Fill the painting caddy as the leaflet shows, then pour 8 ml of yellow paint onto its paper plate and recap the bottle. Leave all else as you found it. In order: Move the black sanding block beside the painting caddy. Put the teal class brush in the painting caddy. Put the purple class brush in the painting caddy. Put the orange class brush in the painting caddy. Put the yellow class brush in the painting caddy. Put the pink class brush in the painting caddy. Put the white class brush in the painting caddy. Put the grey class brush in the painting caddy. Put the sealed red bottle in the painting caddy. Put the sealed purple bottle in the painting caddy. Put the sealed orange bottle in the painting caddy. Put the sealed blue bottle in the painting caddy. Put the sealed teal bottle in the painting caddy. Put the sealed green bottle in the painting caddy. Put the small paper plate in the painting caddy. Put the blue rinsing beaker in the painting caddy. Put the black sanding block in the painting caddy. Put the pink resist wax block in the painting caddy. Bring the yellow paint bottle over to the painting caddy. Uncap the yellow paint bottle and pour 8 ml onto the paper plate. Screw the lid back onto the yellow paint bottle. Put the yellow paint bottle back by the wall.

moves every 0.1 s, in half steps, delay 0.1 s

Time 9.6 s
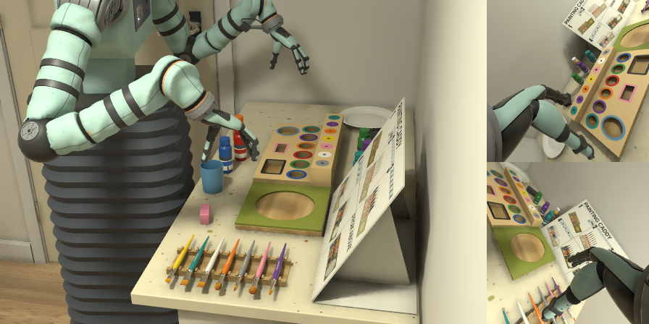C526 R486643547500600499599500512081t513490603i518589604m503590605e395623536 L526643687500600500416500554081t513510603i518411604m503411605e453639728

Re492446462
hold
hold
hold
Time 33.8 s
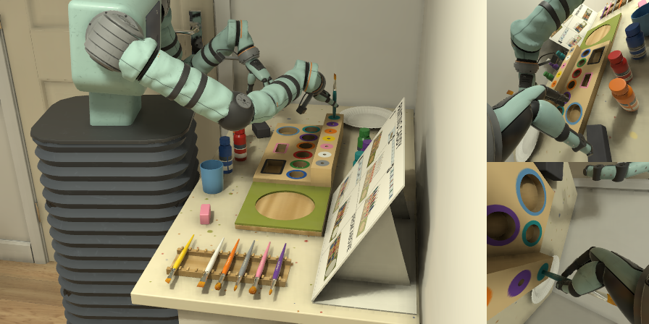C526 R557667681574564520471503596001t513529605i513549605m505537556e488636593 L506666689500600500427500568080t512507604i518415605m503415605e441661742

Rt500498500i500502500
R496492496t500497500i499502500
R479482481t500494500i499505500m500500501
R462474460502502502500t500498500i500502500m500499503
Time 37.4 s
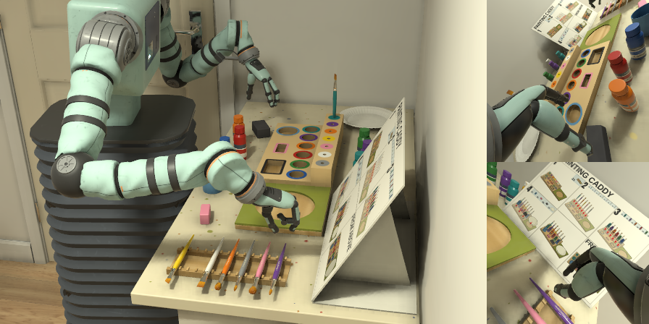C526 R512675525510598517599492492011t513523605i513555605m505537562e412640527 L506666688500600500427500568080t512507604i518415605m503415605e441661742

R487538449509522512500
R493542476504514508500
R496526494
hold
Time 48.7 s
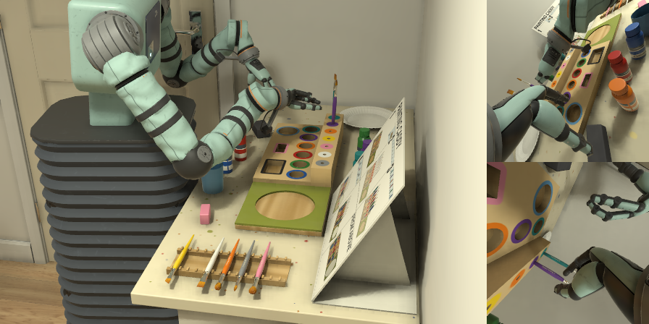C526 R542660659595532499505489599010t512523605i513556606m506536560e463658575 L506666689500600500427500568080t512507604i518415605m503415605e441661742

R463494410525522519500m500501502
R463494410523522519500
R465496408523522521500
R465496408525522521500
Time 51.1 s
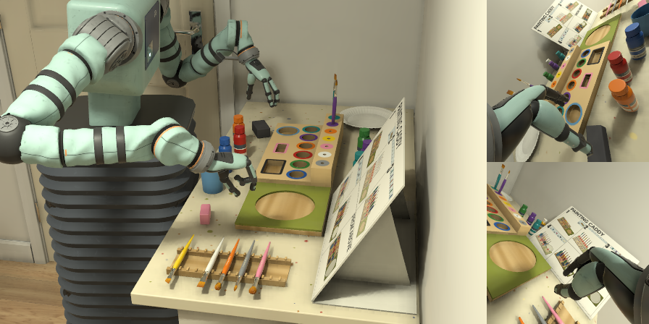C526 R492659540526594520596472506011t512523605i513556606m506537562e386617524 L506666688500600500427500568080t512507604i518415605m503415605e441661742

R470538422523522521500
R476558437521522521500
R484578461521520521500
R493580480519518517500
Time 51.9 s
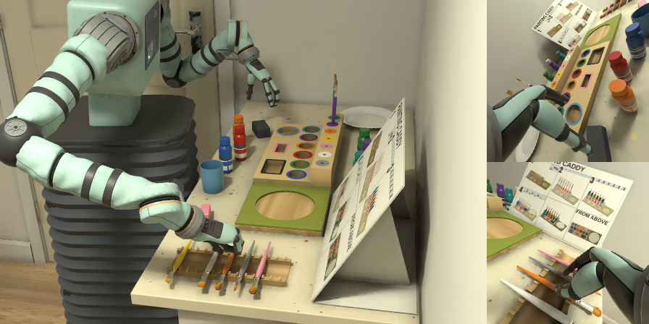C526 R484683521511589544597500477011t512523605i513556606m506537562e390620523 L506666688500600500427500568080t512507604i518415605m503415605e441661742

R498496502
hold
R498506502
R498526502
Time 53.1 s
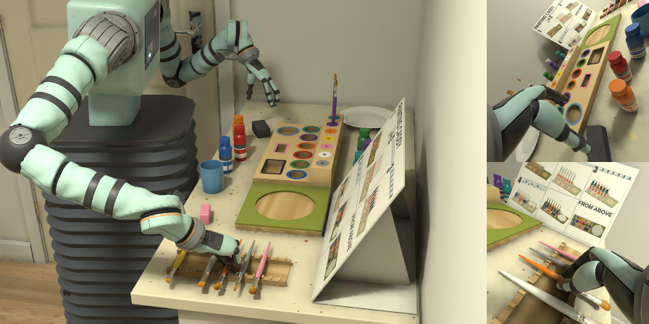C526 R484689521511590543597500476000t513530606i513549607m506537562e391624524 L506666688500600500427500568080t512507604i518415605m503415605e441661742

R500498502
Rt500506498i501494498m500500497
hold
hold
Rm500500498
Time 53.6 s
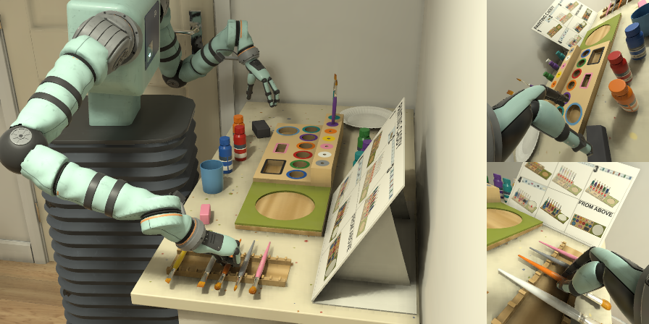C526 R484690521510590543597500476000t513530605i513549606m506537557e391624524 L506666688500600500427500568080t512507604i518415605m503415605e441661742

R500498504
hold
hold
hold
R498466502498496498500
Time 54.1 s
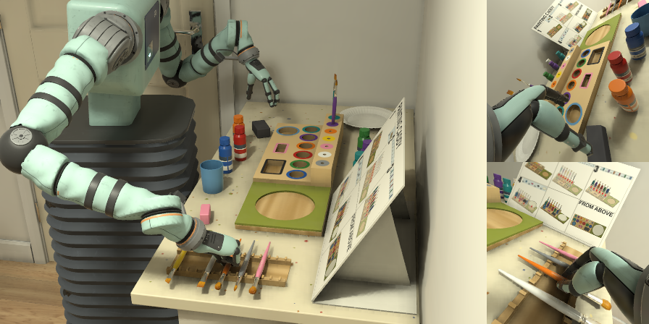C526 R484690522510590543597500476000t513530605i513549606m506537556e391624524 L506666688500600500427500568080t512507604i518415605m503415605e441661742

R498432502496492494500
R498412504489484487500
R498402504483478481500
R498398506481476479500
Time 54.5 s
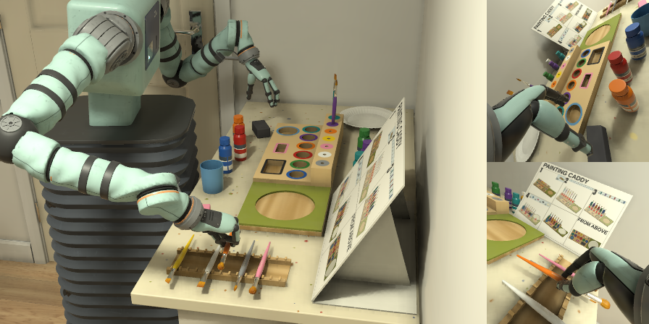C526 R484675521513592538599492485000t512530605i513549606m506537556e388618523 L506666688500600500427500568080t512507604i518415605m503415605e441661742

R499398510481474479500
R505402522483474479500
R516412539483474479500
R525434561483474479500
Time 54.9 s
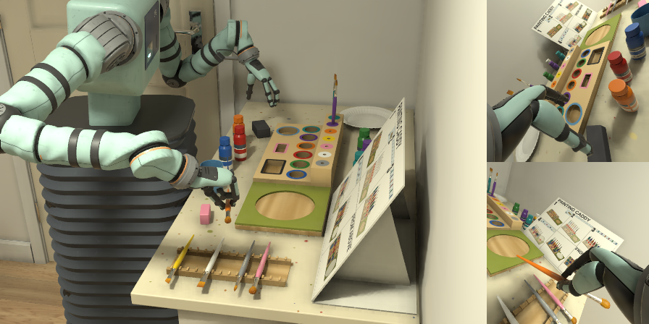C526 R485654524522594527597476506000t512530605i513549606m506537556e383613524 L506666688500600500427500568080t512507604i518415605m503415605e441661742

R534456578481474479500
R539476586481474479500
R541490590483474479500
R541496592483474479500
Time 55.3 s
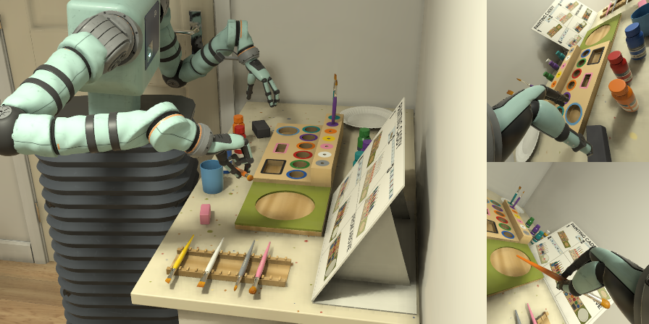C526 R494647541531593518589464529000t512530605i513549606m506537556e387614522 L506666688500600500427500568080t512507604i518415605m503415605e441661742

R539496592481474479500e550534491
R539496590481474479500
R541496590483474479500
R539496592483474477500
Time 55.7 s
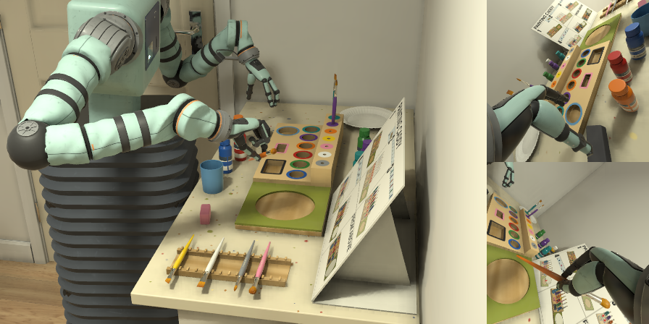C526 R504647560543590512575458551000t512530605i513549606m506537556e398620520 L506666688500600500427500568080t512507604i518415605m503415605e441661742

R539498592483474477500e573556512
R539498592481474479500t502506498e579558518
R539498592481474479500e583552521
R541498590481474479500e586546525
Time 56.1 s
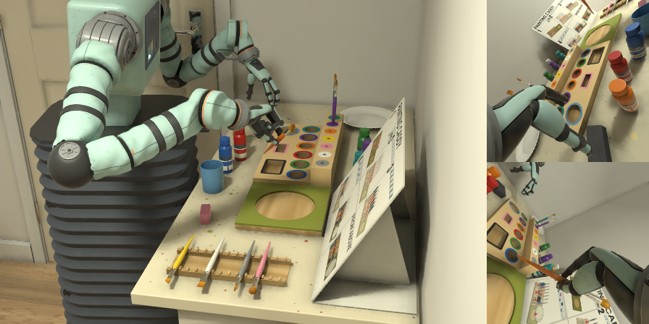C526 R513647580555583509556456571000t513530605i513549606m506537556e414631522 L506666688500600500427500568080t512507604i518415605m503415605e441661742

R541498590483474479500e586542531
R539498590483474479500e586536535
R539498590481474479500e586530539
R539498590481474479500e587522543
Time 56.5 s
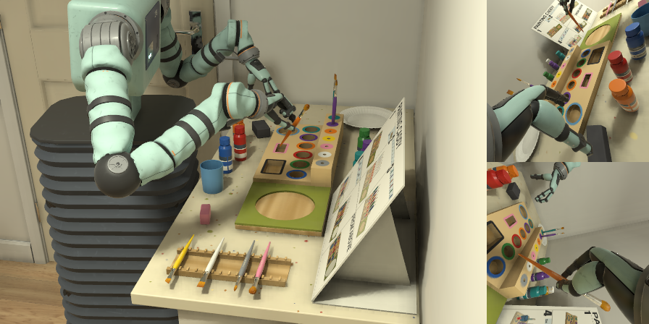C526 R523647599566575509534460585000t513530605i513549606m506537556e433641528 L506666688500600500427500568080t512507604i518415605m503415605e441661742

R539498590481474479500e585516545
R539498590481474481500e583508547
R541500590481474481500e581502550
R541500588481474479500e579494550
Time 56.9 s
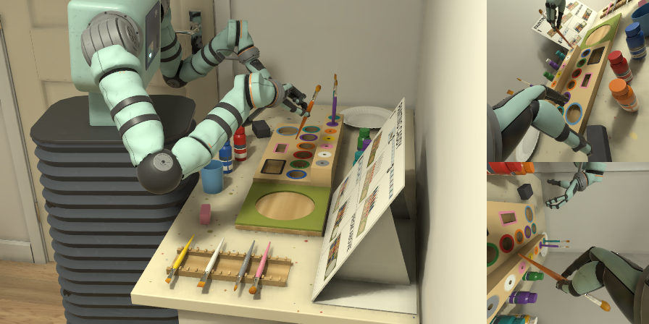C526 R533646619575566512511470595000t513530605i513549606m506537556e451645538 L506666689500600500427500568080t512507604i518415605m503415605e441661742

R539500588481474479500e577488550
R541498588481474479500e577482552
R541498588481474479500e575476556
R541502588481474479500e571472558
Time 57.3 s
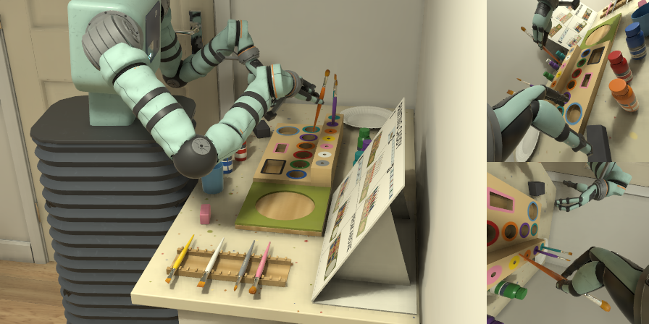C526 R543647638581555518489485598000t513530605i513549606m506537556e468643549 L506666689500600500427500568080t512507604i518415605m503415605e441661742

R539506584481474481500e563468559
R530514566487482487500e545478550
R519520545494490492500
R507514522496496496500
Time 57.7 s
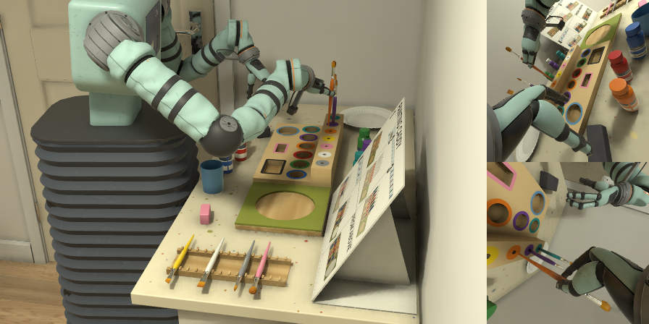C526 R551649655584548525472499596000t513530605i513549606m506537556e481637561 L506666689500600500427500568080t512507604i518415605m503415605e441661742

R500504506
hold
R498498498
hold
Rt500506498
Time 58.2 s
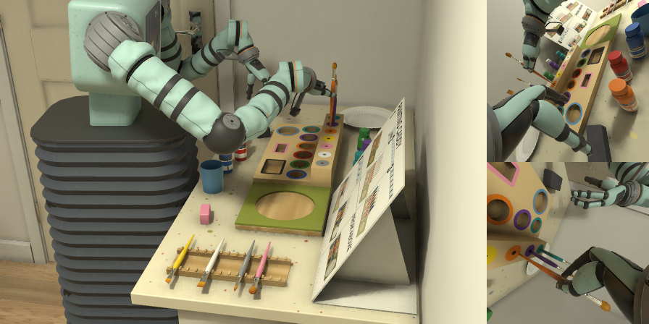C526 R552651657585547525471500596000t513530605i513549606m506537556e483637564 L506666689500600500427500568080t512507604i518415605m503415605e441661742

hold
R498496496
hold
R498498498
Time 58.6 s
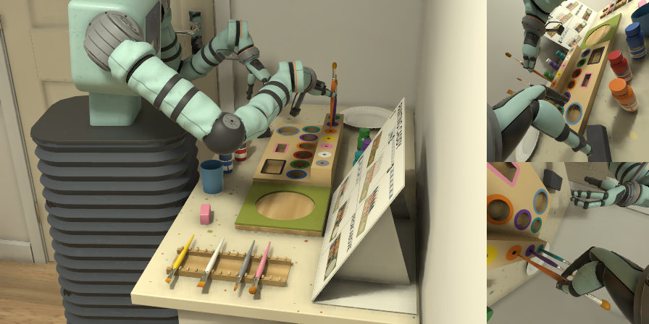C526 R552651656585547525471500596000t513530604i513549606m506537556e483637563 L506666689500600500427500568080t512507604i518415605m503415605e441661742

hold
hold
R496502500500500498500
R494510500500500496500
R494512500
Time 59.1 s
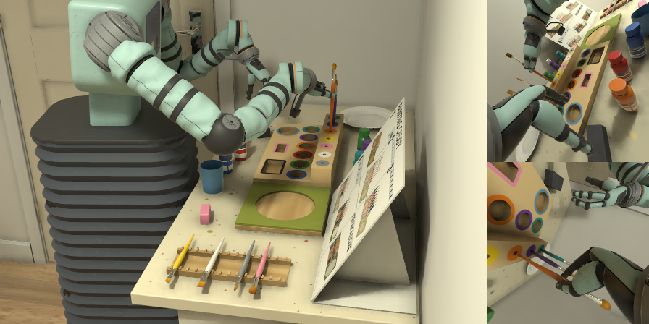C526 R552652656585546525471501596000t513530604i513549606m506537556e482637563 L506666689500600500427500568080t512507604i518415605m503415605e441661742

R494510500
R496506500
hold
hold
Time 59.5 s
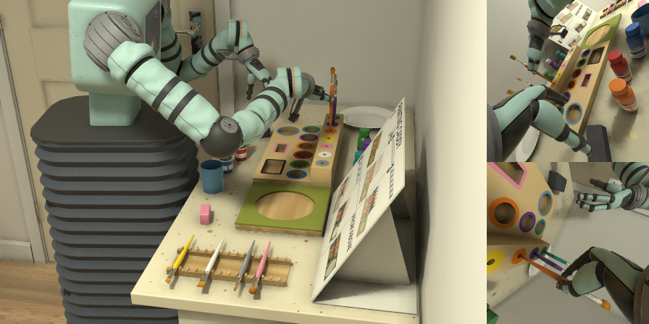C526 R551654657585546525471501596000t513530604i513549606m506537556e481639564 L506666689500600500427500568080t512507604i518415605m503415605e441661742

hold
R498506498
R498516498
R496520498
R496522500
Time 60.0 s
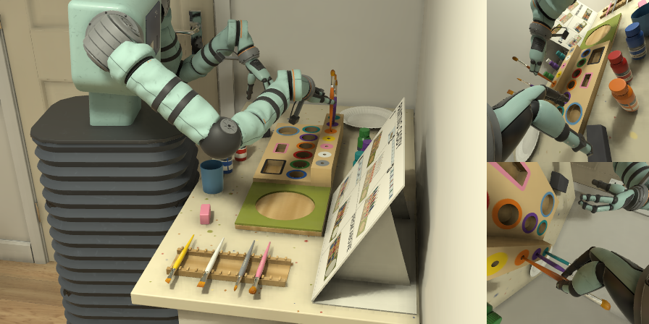C526 R551656656585546525471501596000t513530604i513549606m506537556e481640564 L506666689500600500427500568080t512507604i518415605m503415605e441661742

R498526500
R498530498
R498530498
R498528498
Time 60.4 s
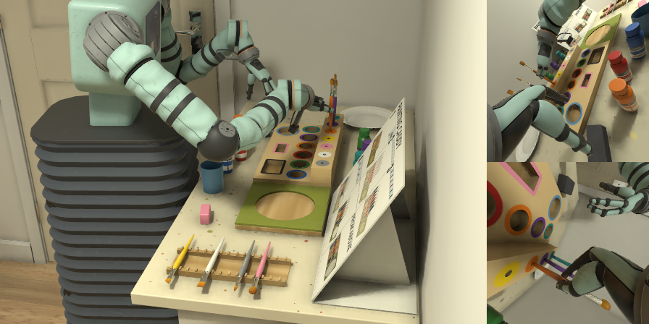C526 R551663657585546525471501596000t513530604i513549606m506537556e479642564 L506666689500600500427500568080t512507604i518415605m503415605e441661742

R498516498
hold
hold
R498498500t500503499i500497499
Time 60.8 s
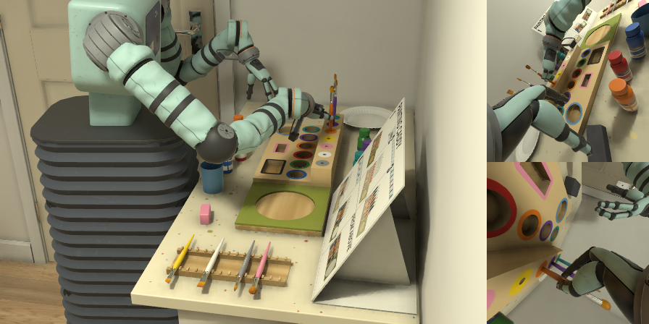C526 R551667656585546525471501596000t513530604i513549606m506537556e478642565 L506666689500600500427500568080t512507604i518415605m503415605e441661742

Rt501500500i500499500
Rt500499500i500501500
Rt501498500i500502500
R498494500t500498500i500502500
R494492496t500497500i499503500
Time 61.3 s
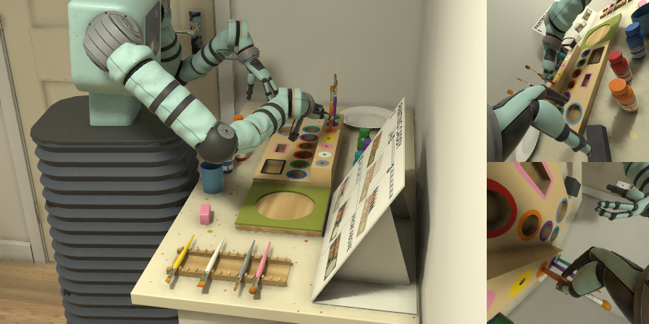C526 R551667656585546525471501596003t512528605i513550606m506537556e478642565 L506666689500600500427500568080t512507604i518415605m503415605e441661742

R473486483t500495500i499506500m500500502
R452482467t500499500i500502500
R443484451506508508500t500497500i500503500e442534461
R445492441515518515500m500500502e424544464
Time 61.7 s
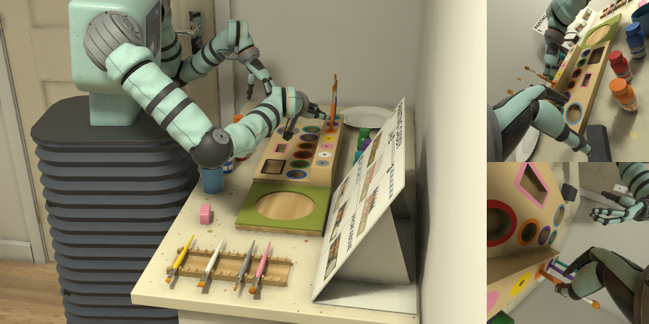C526 R546665653585546525471501596008t512525605i513554606m506537557e475644560 L506666689500600500427500568080t512507604i518415605m503415605e441661742

R450498437519524517500
R452500437519524519500m499500502
R454502434519524521500m499500502
R456502432519526519500
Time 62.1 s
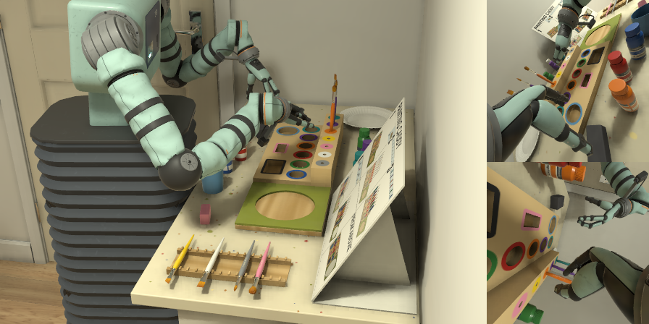C526 R534664640582554518487486598011t512523605i513556606m506537559e457653553 L506666689500600500427500568080t512507604i518415605m503415605e441661742

R456502434519526519500m500500502
R456504434519524521500
R456504434519524521500
R456504432517526519500m500500501e415506485
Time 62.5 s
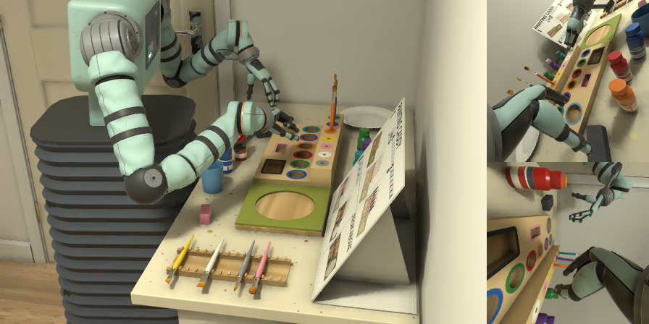C526 R525666625576564512509471595011t512523605i513556606m505537561e440656547 L506666689500600500427500568080t512507604i518415605m503415605e441661742

R456504432517526519500e415502489
R456504434519524519500e421496484
R456502432519524519500e423490484
R456504432519526521500e425484486
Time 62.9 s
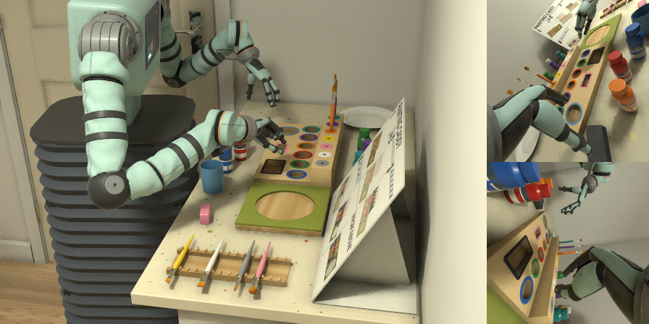C526 R515667610567574509531461587011t512523605i513556606m505537562e422656543 L506666689500600500427500568080t512507604i518415605m503415605e441661742

R458504432517526521500e427478486
R458504434517524519500e429474486
R456504434519524519500e429470486
R456504432519526519500
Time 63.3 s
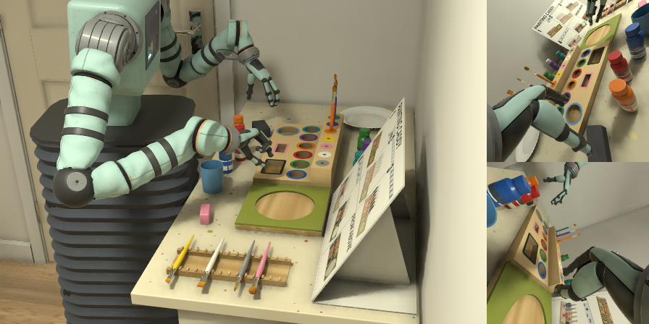C526 R505669595557582509552456573011t512523605i513556606m505537562e406651539 L506666689500600500427500568080t512507604i518415605m503415605e441661742

R456502432517526519500
R458502432517524521500
R458504432519524521500
R458504432517524519500
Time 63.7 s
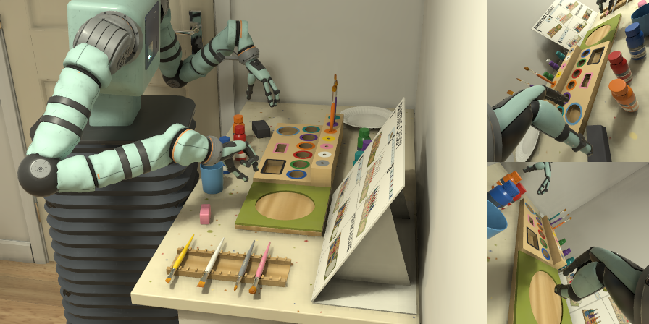C526 R495670581545588512571456555011t512523605i513556606m505537562e392642536 L506666689500600500427500568080t512507604i518415605m503415605e441661742

R456504432517524519500e450450493
R456504432517524519500e454448495
R458504434517526519500e461442490
R458504434517526521500e469438488
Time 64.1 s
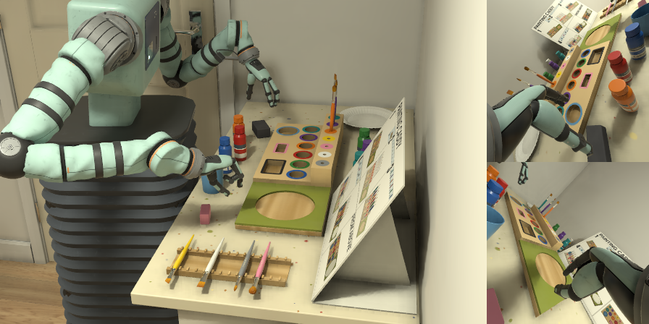C526 R485671566534592518586462535011t512523605i513556606m505537562e381630533 L506666688500600500427500568080t512507604i518415605m503415605e441661742

R458506432519524521500e473438487
R458506432517524519500
R458504432517524519500
R456504432517524519500
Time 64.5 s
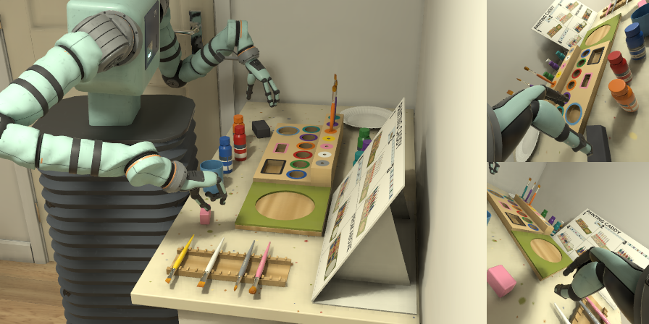C526 R476673551524594526595472512011t512523605i513556606m505537562e375616530 L506666688500600500427500568080t512507604i518415605m503415605e441661742

R456508434517524519500
R456510434517524521500
R458516436517524521500
R463526440517522519500
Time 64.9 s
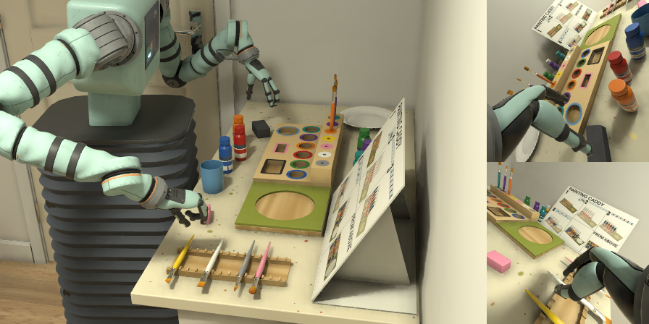C526 R466675536515592535599487492011t512523605i513556606m505537562e371608531 L506666688500600500427500568080t512507604i518415605m503415605e441661742

R474534459513518515500
R487538481507512510500
R496524492502504504500
hold
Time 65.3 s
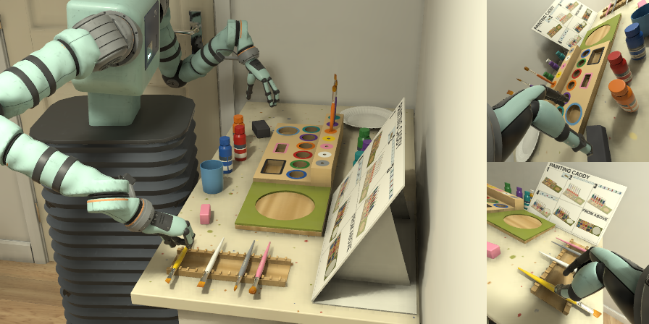C526 R460683527511590543597499478011t512523605i513556606m505537562e371610531 L506666688500600500427500568080t512507604i518415605m503415605e441661742

hold
hold
hold
hold
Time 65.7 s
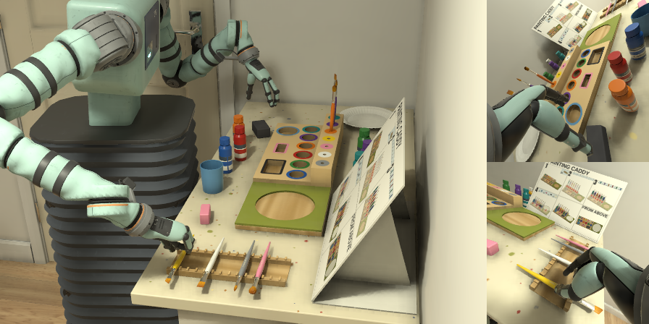C526 R460684527510590543597500478011t512523605i513556606m505537562e371611531 L506666688500600500427500568080t512507604i518415605m503415605e441661742

R500496504
hold
R500496502
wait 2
R496482492500504500500
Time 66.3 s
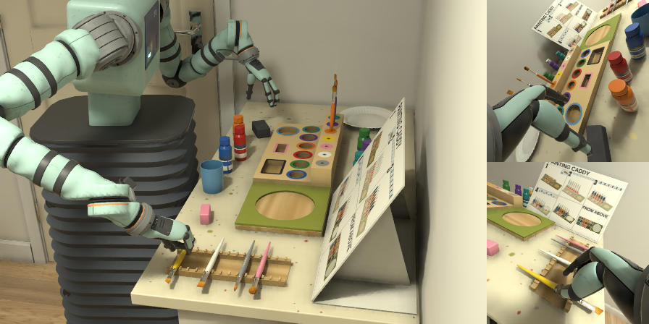C526 R460684527510590543597500478011t512523605i513556606m505537562e371611531 L506666688500600500427500568080t512507604i518415605m503415605e441661742

R491474482500508500500
R489494483500510500500
R491514486500508500500
R496514494500504500500
